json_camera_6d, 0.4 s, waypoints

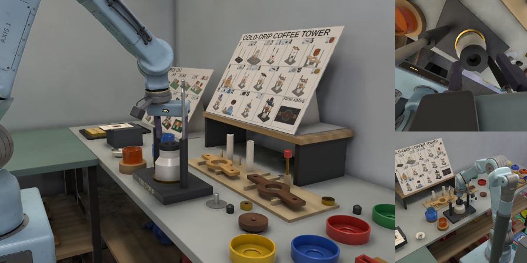R -95 5 927, 5 93 36, 97 4 -24, 60. Camera 1146, 0 -98 -21
{"arm": {"position": [-0.095, 0.005, 0.927], "rotation": [0.244, -0.357, 0.901, 0.969, 0.045, -0.245], "gripper": 0.060}}

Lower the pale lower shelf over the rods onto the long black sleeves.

{"arm": {"position": [-0.038, -0.001, 0.975], "rotation": [0.044, -0.296, 0.954, 0.999, 0.007, -0.044], "gripper": 0.060}}
